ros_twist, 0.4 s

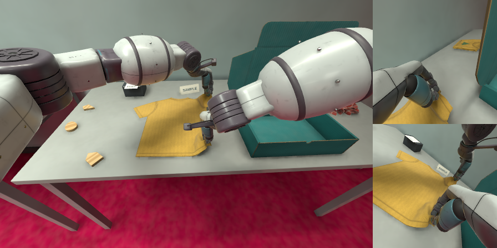R 628 -126 60, 0 -6 -100, 100 -3 1, 0, tips 22 53 151, 29 70 154, 6 66 152. L 902 -180 105, -10 -24 -97, -92 40 -1, 0, tips 21 -54 151, 30 -71 154, 6 -67 151. Base. Head -5 42. Camera 247 -7 491, 74 -7 -67, -9 -100 0

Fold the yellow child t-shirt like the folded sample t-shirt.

right_twist: {linear: {x: 0.002, y: 0.048, z: 0.027}, angular: {x: -0.06, y: 0.00, z: 0.00}}
right_gripper: {position: 0.000}
right_thumb: {thumb_x: 0.000, thumb_y: 0.000, thumb_z: 0.000}
right_index: {index_x: 0.000, index_y: 0.000, index_z: 0.000}
right_middle: {middle_x: 0.000, middle_y: 0.000, middle_z: 0.000}
left_twist: {linear: {x: 0.001, y: 0.106, z: 0.051}, angular: {x: -0.26, y: 0.09, z: 0.35}}
left_gripper: {position: 0.000}
left_thumb: {thumb_x: 0.000, thumb_y: 0.000, thumb_z: 0.000}
left_index: {index_x: 0.000, index_y: 0.000, index_z: 0.000}
left_middle: {middle_x: 0.000, middle_y: 0.000, middle_z: 0.000}
cmd_vel: {linear: {x: 0.000, y: 0.000}, angular: {z: 0.000}}
head: {pan: 0.00, tilt: 0.00}
